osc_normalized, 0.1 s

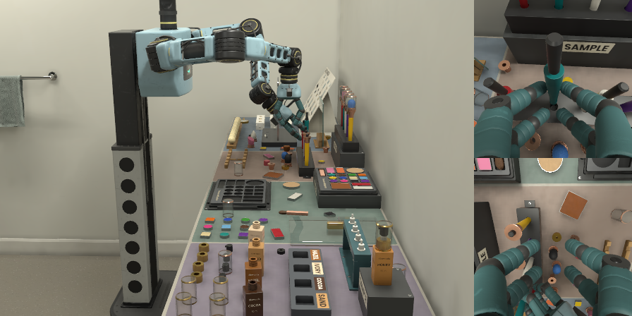R 490 -139 1011, 0 0 -100, -100 -1 0, 28, tips 19 -22 131, 19 22 132, -19 22 131, -19 -22 131. L 543 17 929, 71 4 -71, 5 -100 -1, 13, tips 19 15 131, 19 -14 131, -19 -11 131, -19 12 131. Base. Camera 450 -2092 1424, -7 96 -27, 100 7 -2

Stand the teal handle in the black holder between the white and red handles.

[0.000, 0.000, 0.000, 0.000, 0.000, 0.000, 0.51, 0.000, 0.000, 0.000, 0.000, 0.000, 0.000, 0.000, 0.000, 0.000, 0.000, 0.000, 0.000, 0.000, -0.004, -0.005, 0.000, 0.000, 0.000, 0.82, 0.000, 0.000, 0.000, 0.000, 0.000, 0.000, 0.000, 0.000, 0.000, 0.000, 0.000, 0.000, 0.000, 0.000, 0.000]
